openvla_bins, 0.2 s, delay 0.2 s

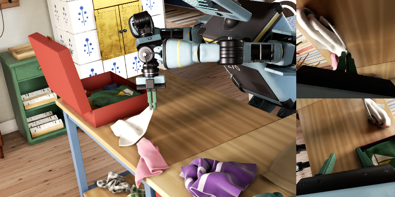R 31 -163 1935, 29 95 -11, -91 24 -33, 62. L 19 32 1691, 7 99 14, 99 -5 -13, 5. Base. Camera 791, -11 -92 -38

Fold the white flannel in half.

127 126 132 124 124 125 143 135 109 127 132 116 128 0 128 128 128
